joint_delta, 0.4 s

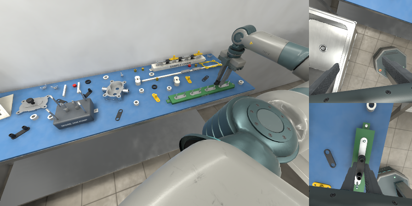R joints 100 115 -97 104 -94 93 -76, 249 -739 62, 0 0 -100, -91 42 0, 22. L joints -10 119 23 109 121 -90 28, 451 474 307, 0 0 -100, 0 -100 0, 128. Torso joints 700. Base. Head -44 49. Camera 108 -55 542, 46 -45 -76, -70 -72 0

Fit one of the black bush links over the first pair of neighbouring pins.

R496500484500497480501478 B500500500 E501500
